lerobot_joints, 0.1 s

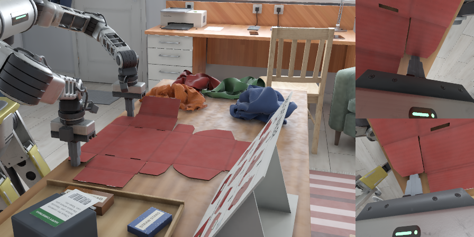R joints 75 43 -114 128 59 -73 18, 274 -146 14, -1 -2 -100, 96 -27 0, 0. L joints 62 55 -90 111 64 -77 -46, 378 238 14, 2 4 -100, -97 26 -1, 0. Torso joints 417. Base. Camera 579 -1168 534, -2 93 -35, 100 2 1
{"right_j1.pos": 75.0, "right_j2.pos": 43.1, "right_j3.pos": -113.7, "right_j4.pos": 128.1, "right_j5.pos": 59.5, "right_j6.pos": -72.8, "right_j7.pos": 18.0, "right_grip.pos": 0, "left_j1.pos": 62.3, "left_j2.pos": 55.2, "left_j3.pos": -89.8, "left_j4.pos": 110.8, "left_j5.pos": 64.3, "left_j6.pos": -76.6, "left_j7.pos": -45.8, "left_grip.pos": 0, "t1.pos": 417.4, "forward.pos": 0.0, "left.pos": 0.0, "turn_left.pos": 0.0}

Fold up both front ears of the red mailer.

{"right_j1.pos": 75.2, "right_j2.pos": 46.2, "right_j3.pos": -112.2, "right_j4.pos": 130.4, "right_j5.pos": 58.7, "right_j6.pos": -69.0, "right_j7.pos": 16.9, "right_grip.pos": 0, "left_j1.pos": 62.2, "left_j2.pos": 55.0, "left_j3.pos": -89.8, "left_j4.pos": 111.0, "left_j5.pos": 64.6, "left_j6.pos": -76.3, "left_j7.pos": -45.8, "left_grip.pos": 0, "t1.pos": 417.4, "forward.pos": 0.0, "left.pos": 0.0, "turn_left.pos": 0.0}
